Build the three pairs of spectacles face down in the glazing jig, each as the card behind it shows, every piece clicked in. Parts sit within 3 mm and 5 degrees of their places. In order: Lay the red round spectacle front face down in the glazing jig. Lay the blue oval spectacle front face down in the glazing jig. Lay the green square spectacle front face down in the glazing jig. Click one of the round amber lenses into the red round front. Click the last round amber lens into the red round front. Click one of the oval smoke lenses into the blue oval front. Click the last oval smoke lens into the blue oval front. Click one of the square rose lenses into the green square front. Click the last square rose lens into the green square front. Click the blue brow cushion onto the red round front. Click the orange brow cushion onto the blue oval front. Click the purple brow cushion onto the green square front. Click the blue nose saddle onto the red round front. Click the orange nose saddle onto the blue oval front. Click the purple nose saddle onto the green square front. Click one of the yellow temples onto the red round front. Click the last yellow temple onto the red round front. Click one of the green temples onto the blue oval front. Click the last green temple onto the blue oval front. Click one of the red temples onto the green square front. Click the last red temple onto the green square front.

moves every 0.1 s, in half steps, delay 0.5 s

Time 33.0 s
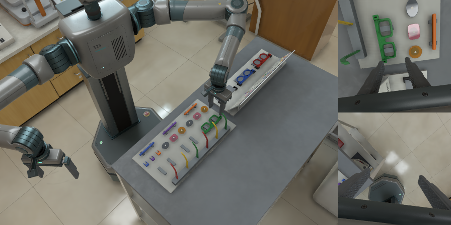C555 R377763370501600500400501505128e299712402 L535813475500600500427500569055e560722553

L499500503
hold
hold
hold
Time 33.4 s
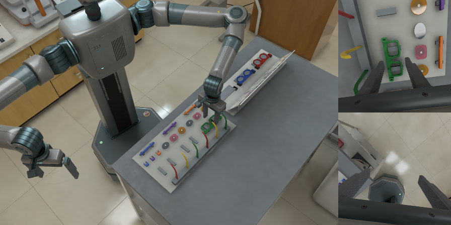C555 R377763370501600500400501505128e299712402 L529817464500600500427500569055e558724540

hold
L502500503
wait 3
L501508502
L503518501
L503524501
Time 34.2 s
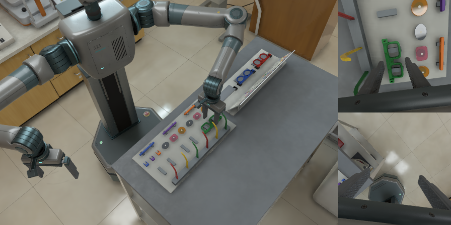C555 R377763370501600500400501505128e299712402 L529817464500600500427500569055e558724540

L503526501
L501522502500500500500
L501516502
hold
hold
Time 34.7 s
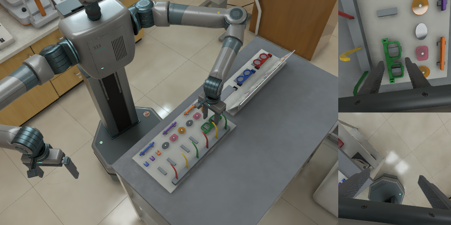C555 R377763370501600500400501505128e299712402 L529819464500600500427500569055e558725539

L499500503
L499500503500500500485
hold
hold
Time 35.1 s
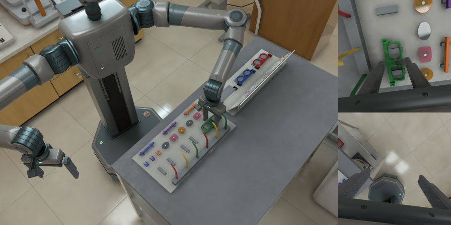C555 R377763370501600500400501505128e299712402 L530822463500600500427500569055e558727539

L499498503500500500495
hold
hold
L499484503500500500490
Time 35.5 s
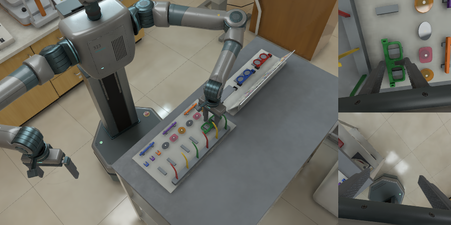C555 R377763370501600500400501505128e299712402 L530822463500600500427500569043e558727539

L502470506
L510454522
L522448545
L538456578e513474584
L552468604e515478616
L561482625
L565492634
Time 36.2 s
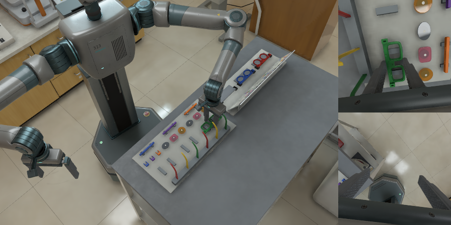C555 R377763370501600500400501505128e299712402 L530820464500600500427500569043e558725540

L566496636
L565500634
L561508629
L556516616
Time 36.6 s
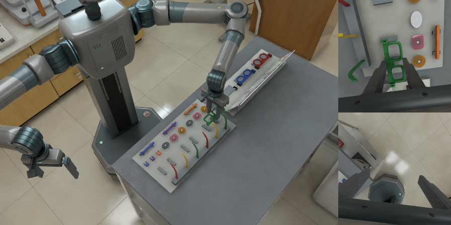C555 R377763370501600500400501505128e299712402 L535814475500600500427500569043e560722556

L542526592
L528530563
L517524534
hold
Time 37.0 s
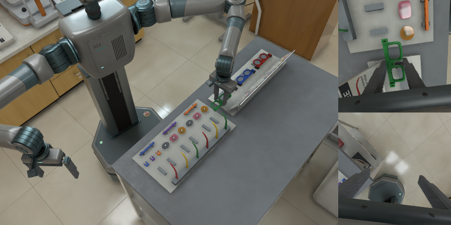C555 R377763370501600500400501505128e299711402 L546813496500600500427500569043e559723580

hold
hold
hold
hold
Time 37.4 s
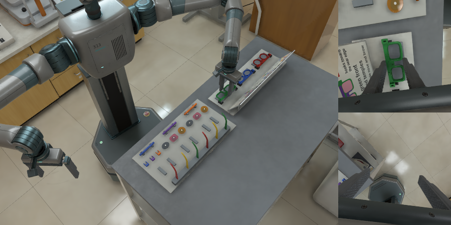C555 R377763370501600500400501505128e299711402 L552817509500600500427500569043e557725590

hold
L497498499
hold
hold
hold
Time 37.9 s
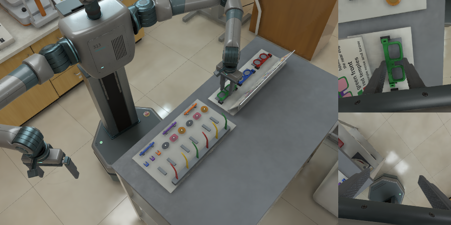C555 R377763370501600500400501505128e299711402 L553818511500600500427500569043e557726592

hold
L499504503
L499508503
L499514503
L499514503
L499514503e503498493
L498512501
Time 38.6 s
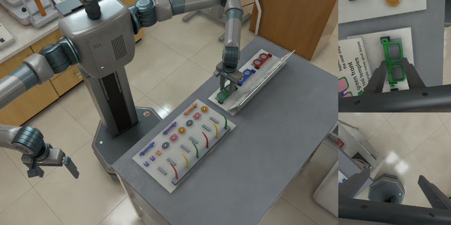C555 R377763370501600500400501505128e299711402 L553818510500600500427500569043e557726592

L498508501
L498506501
hold
hold
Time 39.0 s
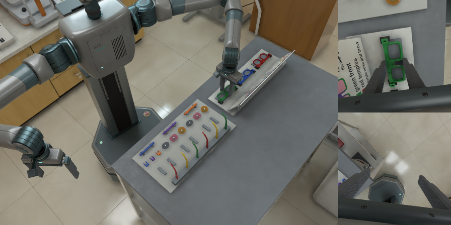C555 R377763370501600500400501505128e299711402 L553820510500600500427500569043e557726591

L499502503500500500510
hold
hold
hold
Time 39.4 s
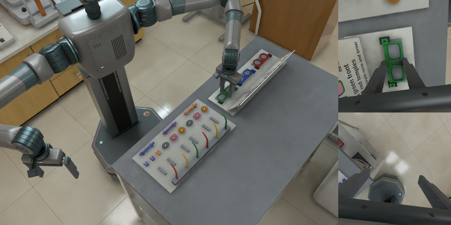C555 R377763370501600500400501505128e299711402 L553822510500600500427500569043e557726591

L498496501
L498484501
L498470501
L497464499
L493466497498498501500
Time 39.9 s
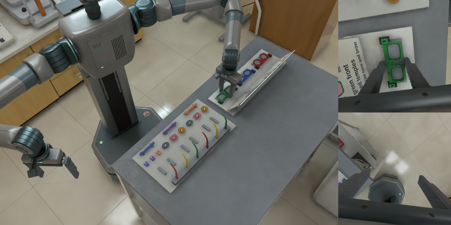C555 R377763370501600500400501505128e299711402 L553823511500600500427500569053e557726591

L488472493500492500500
L484476489500482500493
L476480482500470500500
L470482479500460500500
L465486475500452500500
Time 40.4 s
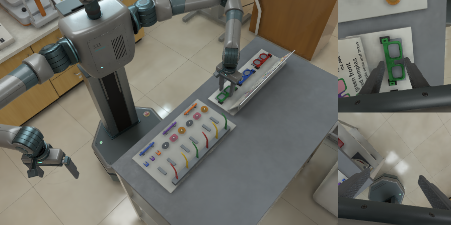C555 R377763370501600500400501505128e299711402 L553819510500600500427500569053e557726591

L462488474500450500500e507490467
L461490473500448500500
L460492471500448500500
L458494472500448500500
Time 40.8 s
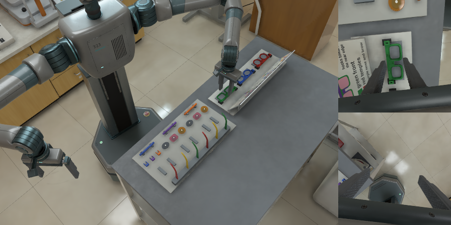C555 R377763370501600500400501505128e299711402 L551816509500600500422500563046e557725591

L457496470500448500500
L457498470498446501500
L457500470498446501500
L457500470498448501500
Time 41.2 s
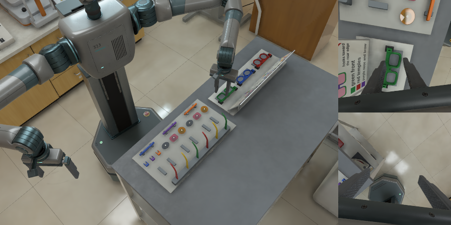C555 R377763370501600500400501505128e299712402 L545814504500600500407500537046e558723584

L459500469500448500500
L460500471500448500500
L460500471500448500500e504498447
L461502473500448500500e504496450
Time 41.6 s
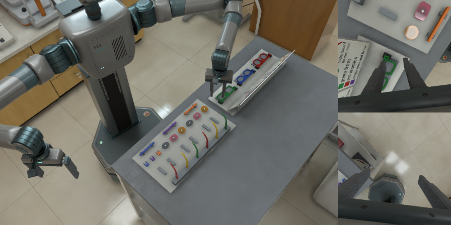C555 R377763370501600500400501505128e299712402 L539813500500600500401500513046e559723579

L462502474498448501500
L464504478498446501500
L468504480498446501500
L472506482500446500500
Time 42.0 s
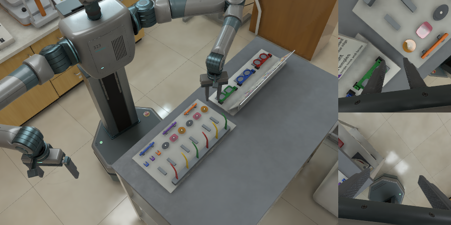C555 R377763370501600500400501505128e299712402 L532813494501600500402501482046e560724571

L478508483500450500500
L481508486500456500500
L485510491500464500500
L490510495
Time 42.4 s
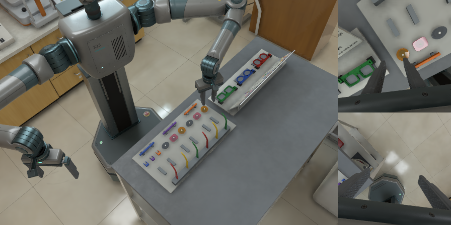C555 R377763370501600500400501505128e299711402 L526814490500600500411500455046e561724564

L493510497498488501500
L497506499
hold
L499500503500500500500
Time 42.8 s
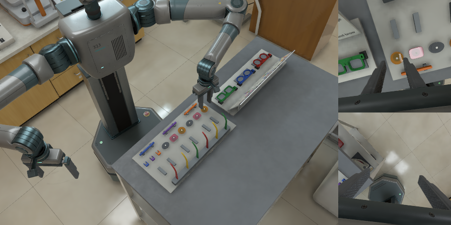C555 R377763370501600500400501505128e299711402 L523815487501600500426501433046e561726560

hold
hold
L499508503
L499518503
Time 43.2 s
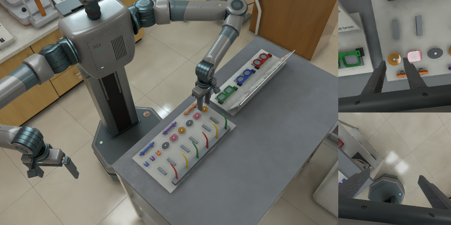C555 R377763370501600500400501505128e299711402 L522817486500600500431500427046e561727559

L498524504
L498526504
L499522503e499508491
L499516503e500500493
Le501502497
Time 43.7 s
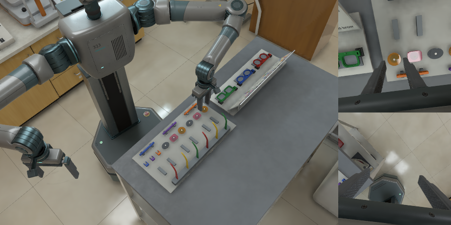C555 R377763370501600500400501505128e299711402 L522817486500600500431500427046e561727559

hold
hold
L501500502500500500489
hold
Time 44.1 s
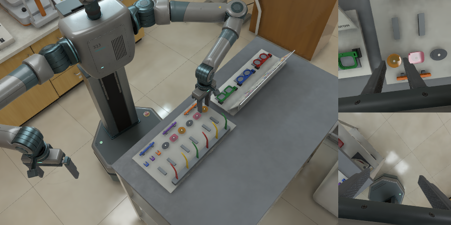C555 R377763370501600500400501505128e299712402 L522822487500600500431500427046e560729558

hold
hold
L498500501500500500495
hold
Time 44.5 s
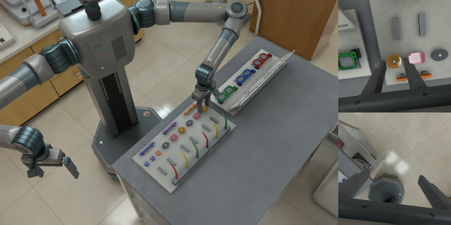C555 R377763370501600500400501505128e299712402 L522822487500600500431500427045e560729558

hold
L498484501
L503470505
L517454520
L538448540
L565456568e498474601
L588468589
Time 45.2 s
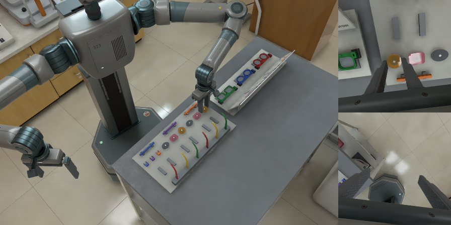C555 R377763370501600500400501505128e299712402 L522822487500600500431501427038e560729558

L601484606
L609492611
L610496612
L610498612
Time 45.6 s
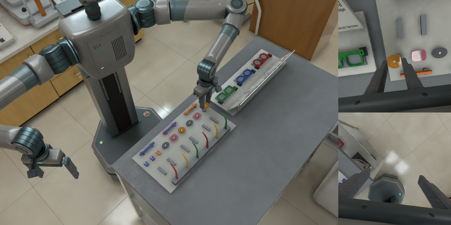C555 R377763370501600500400501505128e299712402 L526815491500600500431500427038e561726566

L608498614
L609500615
L609498615
L611498614
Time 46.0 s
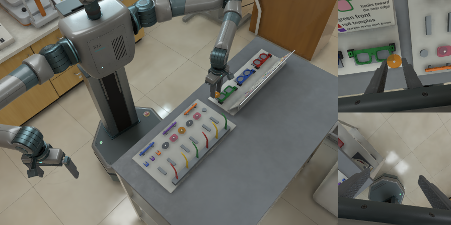C555 R377763370501600500400501505128e299712402 L540813505500600500431500427038e559725583

L610498612
L610498612
L610498612
L610498612
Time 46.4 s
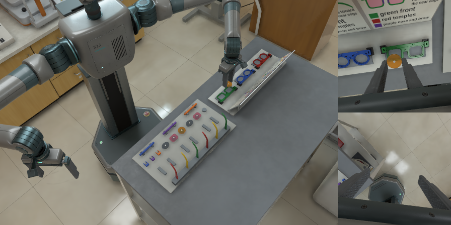C555 R377763370501600500400501505128e299712402 L560813524499600500431499427038e551727607

L608498614
L610498612
L610498612
L608500614
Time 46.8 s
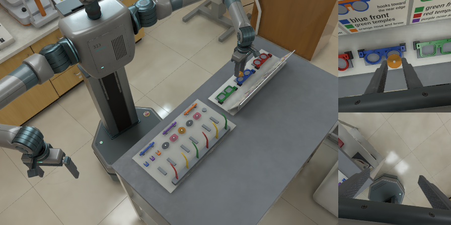C555 R377763370501600500400501505128e299712402 L575813539499600500431499427038e546727616

L604508607
L595514596
L574526574502500496500
L550532551
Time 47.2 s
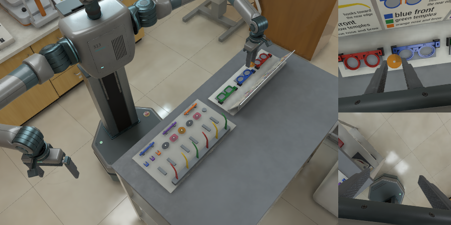C555 R377763370501600500400501505128e299712402 L592813557499600500431499427038e542727623

L526526529
hold
hold
hold
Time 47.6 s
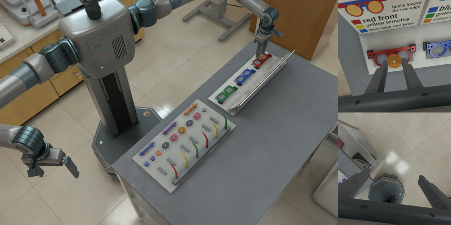C555 R377763370501600500400501505128e299712402 L608815573499600499431499427038e542727623

hold
hold
hold
L497498499
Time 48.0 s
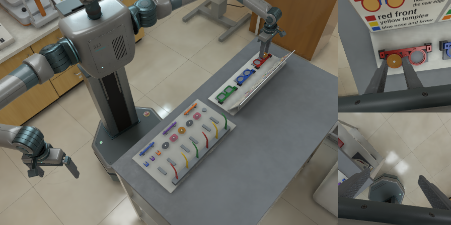C555 R377763370501600500400501505128e299712402 L613819578500600500431501427038e543728621

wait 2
L496498500
L494500502
L494502502
L496502500498500501500
L498504501
L498506501
L498508501
L498506501
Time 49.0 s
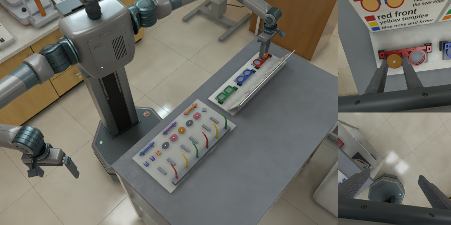C555 R377763370501600500400501505128e299712402 L613819578501600501431501427038e543728621

L498504501
L498502501500500500510
L498502501500500500505
L498500501
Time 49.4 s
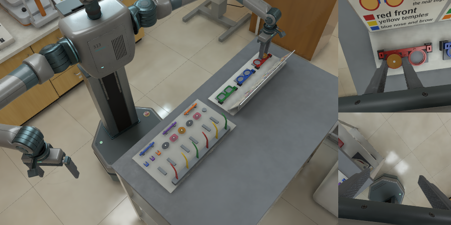C555 R377763370501600500400501505128e299712402 L613820578500600500431500427038e543728621

L498490501
L498480501
L498478501
hold
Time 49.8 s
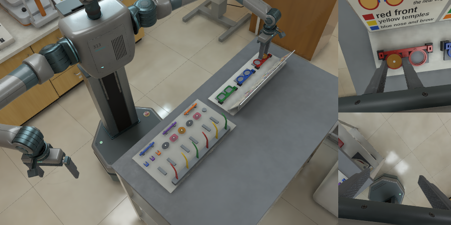C555 R377763370501600500400501505128e300712402 L613821578500600500431500427047e543728621

hold
hold
L498498501
hold
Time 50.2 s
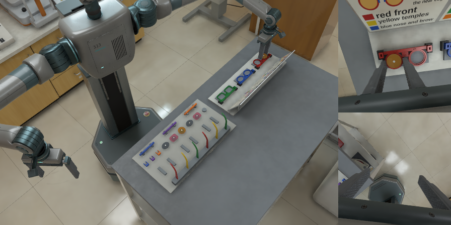C555 R377763370501600500400500505128e300712402 L613820578500600500431500427043e543728621

L498498501499500498469
hold
hold
hold
hold
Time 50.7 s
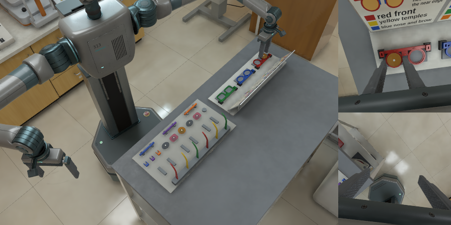C555 R377763370501600500400501505128e299712402 L613818578500600500431500427043e543728622

L502500496
L505504492
L506514491
L504524495
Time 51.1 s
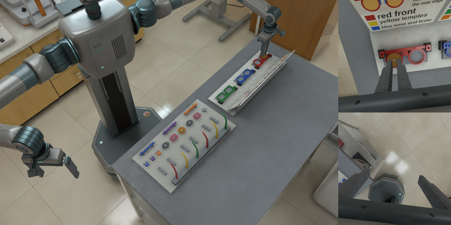C555 R377763370501600500400501505128e299712402 L613818578501600499431500427012e543728622

L502532499
L500540500
L500542500
L500538500
L500520500
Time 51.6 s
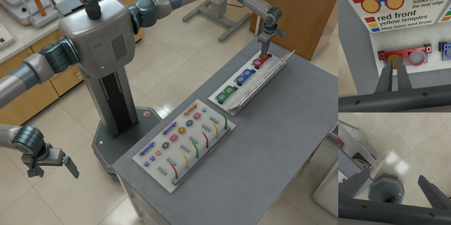C555 R377763370501600500400501505128e299712402 L613819577501600499431500427012e544728621

L501502502
L500498500
L500498500
hold
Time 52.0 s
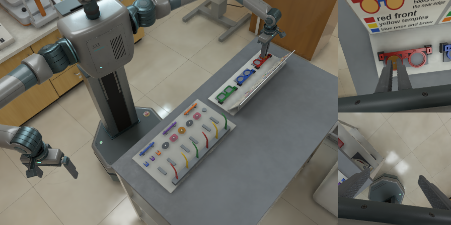C555 R376763370501600500400501505128e300711401 L613820577501600499431501427012e544728620

hold
hold
L498498501500500500500
hold
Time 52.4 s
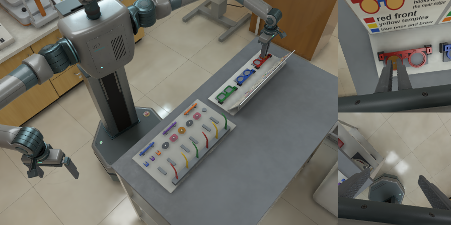C555 R377763370501600500400501505128e300712401 L613820577500600500431500427012e544728620

hold
L498482501
L494468499
L479458482
L458460460
L431468433
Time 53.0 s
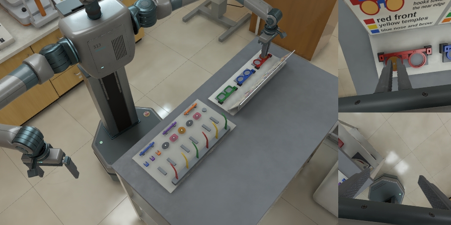C555 R377763370501600500400501505128e299712402 L614820576500600500431500427012e544728620

L412480414500500500534
L400488403
L395494399
L393496395
